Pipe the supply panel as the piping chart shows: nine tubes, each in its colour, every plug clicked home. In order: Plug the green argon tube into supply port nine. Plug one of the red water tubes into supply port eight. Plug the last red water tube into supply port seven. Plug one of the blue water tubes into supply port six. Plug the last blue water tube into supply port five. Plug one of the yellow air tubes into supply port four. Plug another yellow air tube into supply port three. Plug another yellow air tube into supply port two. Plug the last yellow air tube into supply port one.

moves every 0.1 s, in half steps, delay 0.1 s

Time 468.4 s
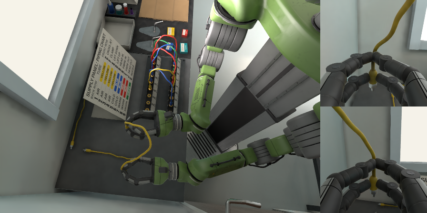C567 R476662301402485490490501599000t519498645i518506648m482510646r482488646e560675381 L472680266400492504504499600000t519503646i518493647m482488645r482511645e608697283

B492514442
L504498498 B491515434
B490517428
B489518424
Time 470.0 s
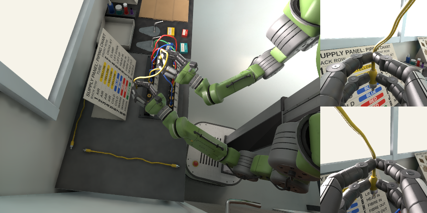C567 R506661373422485560561501579000t519498645i518506648m482510646r482488646e622675373 L479680350430491571571499570000t519504647i518494647m482488645r482511645e589697269

hold
hold
hold
hold
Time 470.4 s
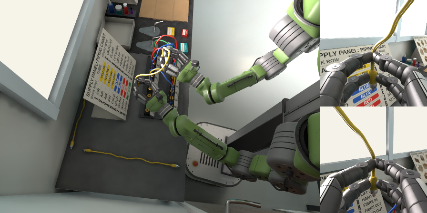C567 R507661375423485562563501578000t519498645i518506648m482510646r482488646e623675372 L480680352432491573573499568000t519504647i518494647m482488645r482511645e589697269

hold
hold
hold
Rt500531477
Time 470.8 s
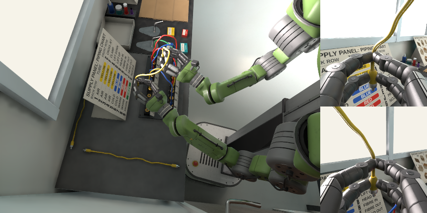C567 R507661375423485562563501578000t519498645i518506648m482510646r482488646e623675372 L480680352432491573573499568000t519504647i518494647m482488645r482511645e589697269

hold
hold
hold
hold
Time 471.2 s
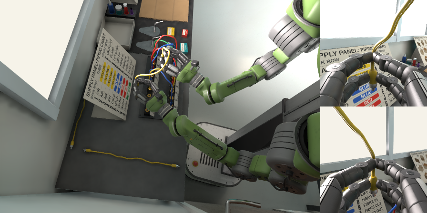C567 R507661375423485562563501578000t519498645i518506648m482510646r482488646e623675372 L480680352432491573573499568000t519504647i518494647m482488645r482511645e589697269

hold
hold
hold
hold
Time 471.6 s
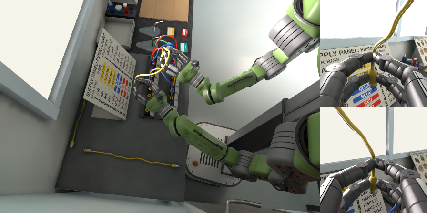C567 R507661375423485562563501578000t519498645i518506648m482510646r482488646e623675372 L480680352432491573573499568000t519504647i518494647m482488645r482511645e589697269

hold
hold
hold
hold
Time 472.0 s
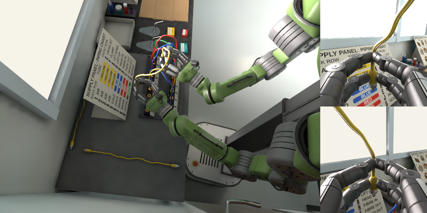C567 R507661375423485562563501578000t519498645i518506648m482510646r482488646e623675372 L480680352432491573573499568000t519504647i518494647m482488645r482511645e589697269

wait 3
R508512477500494500500 L502502501499506497500e497490503
R515526454498488499500 L504506502497514497500
R520536439498482499500 L506508502497520497500
R520540433498480499500 L508512501497524497500
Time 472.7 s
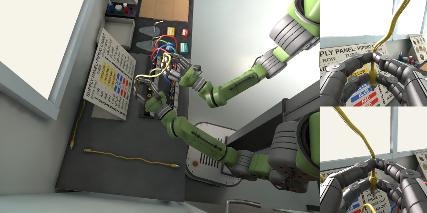C567 R509665368420485558558501581000t519498645i518506648m482510646r482488646e624675373 L480681352436493577577498564000t519504647i518494647m482488645r482511645e588696270

R521538431497478501500 L511516505496528498500
R519540430498476499500 L513524506498530499500
R519544430498476499500 L515532506498532499500
R519550434499476497500 L514536508498532499500
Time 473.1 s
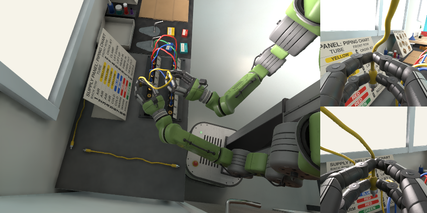C567 R513674353411486544544502590000t519498645i518506648m482510646r482488646e625676378 L483685354453495588588498547000t519504647i518494647m482488645r482511645e584697271

R518558442499474497500 L515542511497532501500
R518564449499474497500 L514548513499534502500
R517570460502476496500 L514552513499534502500
R518576468502478496500 L512556512500534504500
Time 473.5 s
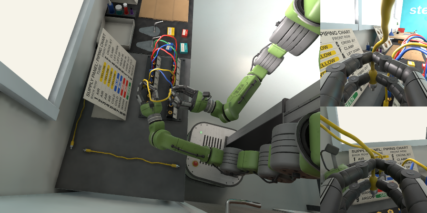C567 R517686341405488528528502596000t519498645i518506648m482510646r482488646e625678381 L486695357475496597597499525000t519503647i518493647m482488645r482511645e577698273

R513580484500482496500 L512558514500532504500
R509582495500484496500 L509556515501528503500
R507584503500486496500 L509558515499526502500
R508582508502488496500 L507560514498524504500
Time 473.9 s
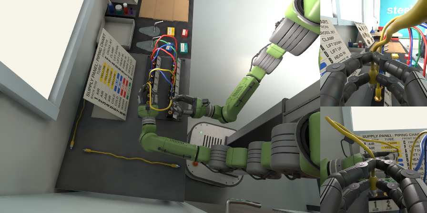C567 R519704338402491516516501599000t519498645i518506648m482510646r482488646e626681383 L489707360497494600600501503000t519503647i518494647m482488645r482511645e565698276

R506568507502492496500 L507550509498518504500
R505548504 L506534507499512502500
R503524503 L504516502
R504508502500498500500 L502504501
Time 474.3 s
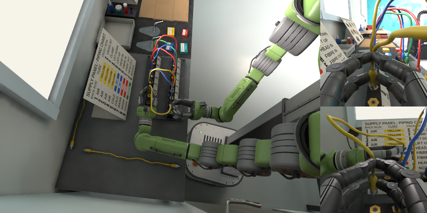C567 R519717339401492511511501599000t519498645i518506648m482510646r482488646e627685383 L490716362509494599600503491000t519503646i518494647m482488645r482511645e555696279

R503498499 L503500499
hold
hold
hold
